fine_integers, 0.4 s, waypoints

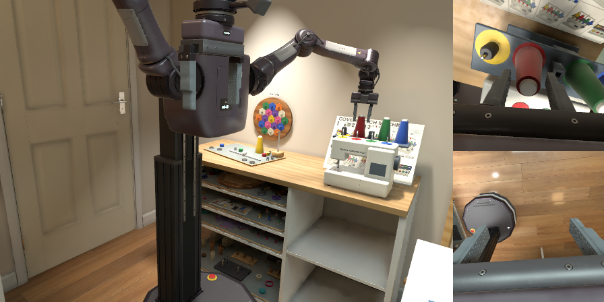R 399 -433 1201, 0 0 -100, 0 -100 0, 110. L 404 665 1049, -1 0 -100, 98 22 -1, 47. Base. Camera 732 -854 1251, -56 79 -25, 81 59 3
39921,-43274,120062,-31415,-2,34,11000,40386,66506,104920,-19623,-24464,45,4698,0,0,0

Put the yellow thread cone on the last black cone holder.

39916,-43264,120073,-31406,-1,16,11000,39448,66667,110247,-19624,-24467,26,4698,4,-8,-4
